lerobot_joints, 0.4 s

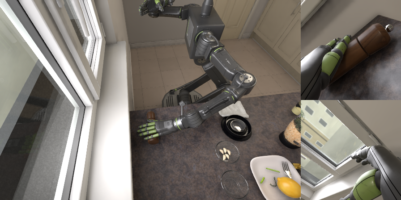R joints 84 20 -48 132 -142 71 -40, 360 99 377, 6 100 -6, 100 -5 6, 96, tips 15 -12 123, 21 106 124, 4 106 125, -13 107 122, -28 104 102. L joints 97 114 -109 86 131 -27 -52, 343 667 -9, 35 5 -93, -93 -7 -36, 29, tips 56 -104 74, 26 -143 97, 4 -154 102, -18 -145 97, -40 -123 86. Torso joints 376. Camera 357 1016 728, 2 -61 -79, -100 0 -2
{"right_j1.pos": 83.8, "right_j2.pos": 20.5, "right_j3.pos": -48.1, "right_j4.pos": 132.5, "right_j5.pos": -141.6, "right_j6.pos": 71.4, "right_j7.pos": -39.6, "right_grip.pos": 100, "right_thumb_x.pos": 14.9, "right_thumb_y.pos": -12.0, "right_thumb_z.pos": 123.1, "right_index_x.pos": 21.1, "right_index_y.pos": 105.6, "right_index_z.pos": 124.2, "right_middle_x.pos": 3.9, "right_middle_y.pos": 106.3, "right_middle_z.pos": 125.3, "right_ring_x.pos": -12.6, "right_ring_y.pos": 106.7, "right_ring_z.pos": 121.6, "right_little_x.pos": -28.1, "right_little_y.pos": 104.3, "right_little_z.pos": 102.2, "left_j1.pos": 96.9, "left_j2.pos": 113.6, "left_j3.pos": -109.3, "left_j4.pos": 86.0, "left_j5.pos": 130.5, "left_j6.pos": -27.4, "left_j7.pos": -52.2, "left_grip.pos": 31, "left_thumb_x.pos": 55.8, "left_thumb_y.pos": -104.0, "left_thumb_z.pos": 73.8, "left_index_x.pos": 26.4, "left_index_y.pos": -143.3, "left_index_z.pos": 97.2, "left_middle_x.pos": 4.2, "left_middle_y.pos": -153.7, "left_middle_z.pos": 102.2, "left_ring_x.pos": -17.5, "left_ring_y.pos": -145.2, "left_ring_z.pos": 97.2, "left_little_x.pos": -39.7, "left_little_y.pos": -122.8, "left_little_z.pos": 85.6, "t1.pos": 375.9}

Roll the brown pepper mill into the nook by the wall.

{"right_j1.pos": 83.8, "right_j2.pos": 20.7, "right_j3.pos": -48.0, "right_j4.pos": 132.7, "right_j5.pos": -141.5, "right_j6.pos": 71.4, "right_j7.pos": -39.6, "right_grip.pos": 100, "right_thumb_x.pos": 14.9, "right_thumb_y.pos": -12.0, "right_thumb_z.pos": 123.1, "right_index_x.pos": 21.1, "right_index_y.pos": 105.6, "right_index_z.pos": 124.2, "right_middle_x.pos": 3.9, "right_middle_y.pos": 106.3, "right_middle_z.pos": 125.3, "right_ring_x.pos": -12.6, "right_ring_y.pos": 106.7, "right_ring_z.pos": 121.6, "right_little_x.pos": -28.2, "right_little_y.pos": 104.3, "right_little_z.pos": 102.2, "left_j1.pos": 96.9, "left_j2.pos": 102.0, "left_j3.pos": -107.1, "left_j4.pos": 76.9, "left_j5.pos": 129.0, "left_j6.pos": -30.1, "left_j7.pos": -47.5, "left_grip.pos": 32, "left_thumb_x.pos": 55.3, "left_thumb_y.pos": -103.5, "left_thumb_z.pos": 75.0, "left_index_x.pos": 26.5, "left_index_y.pos": -143.4, "left_index_z.pos": 97.1, "left_middle_x.pos": 4.2, "left_middle_y.pos": -153.5, "left_middle_z.pos": 102.6, "left_ring_x.pos": -17.4, "left_ring_y.pos": -145.2, "left_ring_z.pos": 97.3, "left_little_x.pos": -40.7, "left_little_y.pos": -123.8, "left_little_z.pos": 82.6, "t1.pos": 375.9}
